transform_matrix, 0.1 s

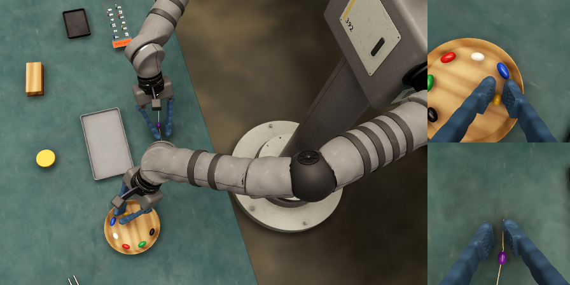R 597 -29 17, -2 49 -87, 100 5 0, 12. L 762 167 21, 45 13 -88, 28 -96 0, 10. Camera 752 478 1203, -22 -34 -92, -94 33 10
right matrix: -0.046 0.999 -0.025 0.597 0.871 0.052 0.489 -0.029 0.489 0.001 -0.872 0.017; gripper: 0.012
left matrix: 0.848 0.277 0.452 0.762 0.245 -0.961 0.130 0.167 0.470 0.001 -0.883 0.021; gripper: 0.010

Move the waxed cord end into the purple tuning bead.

right matrix: -0.044 0.999 -0.023 0.597 0.872 0.049 0.488 -0.029 0.488 0.002 -0.873 0.017
left matrix: 0.848 0.277 0.452 0.762 0.245 -0.961 0.130 0.167 0.471 0.001 -0.882 0.021; gripper: 0.008
